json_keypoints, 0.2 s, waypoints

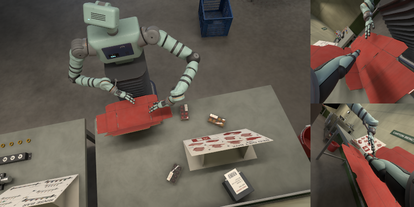R 305 -23 807, 21 32 -92, 67 64 38, 25, tips 46 87 63, 22 120 82, 3 129 85. L 456 210 866, 0 -3 -100, -7 100 -3, 25, tips 47 -87 62, 23 -121 81, 3 -129 86. Base. Camera 1011 179 2096, -44 -1 -90, 17 98 -9
{"right": {"points": [279.6, -61.4, 917.6, 289.8, -36.8, 798.5, 319.9, -8.3, 815.4], "thumb": [46.5, 87.4, 62.5], "index": [22.4, 120.2, 81.6], "middle": [3.3, 129.2, 85.4]}, "left": {"points": [456.4, 213.7, 985.7, 454.8, 232.2, 865.0, 457.9, 187.4, 866.5], "thumb": [46.9, -87.3, 62.4], "index": [22.8, -120.6, 81.1], "middle": [3.3, -129.1, 85.7]}, "base": [0.0, 0.0, 0.000]}

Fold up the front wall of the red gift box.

{"right": {"points": [244.2, -99.1, 904.0, 254.6, -74.5, 784.9, 275.5, -39.2, 802.4], "thumb": [46.6, 87.8, 62.8], "index": [22.4, 119.6, 82.1], "middle": [3.2, 129.2, 85.4]}, "left": {"points": [459.6, 141.4, 970.6, 457.4, 177.0, 853.8, 459.7, 132.4, 848.8], "thumb": [48.0, -87.2, 62.7], "index": [22.7, -120.6, 81.2], "middle": [3.4, -128.5, 86.0]}, "base": [-0.2, 0.0, 0.000]}
